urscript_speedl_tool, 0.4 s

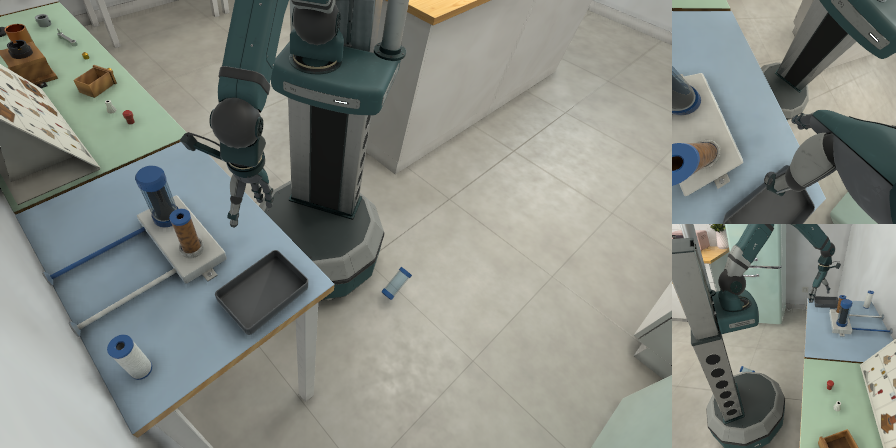R -151 645 520, -24 87 -43, 37 50 79, 96, tips 15 22 125, 24 131 110, 4 138 115. Base. Camera 1566, 4 78 62, 100 -6 0

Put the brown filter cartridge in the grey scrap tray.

speedl(in_tool([0.004, -0.079, -0.137, 0.00, 0.00, 0.00]), a=5)
rq_move(0)
set_thumb([-0.001, -0.003, 0.000])
set_index([0.000, 0.000, 0.000])
set_middle([0.000, 0.000, 0.000])
set_base([0.000, 0.000, 0.000])
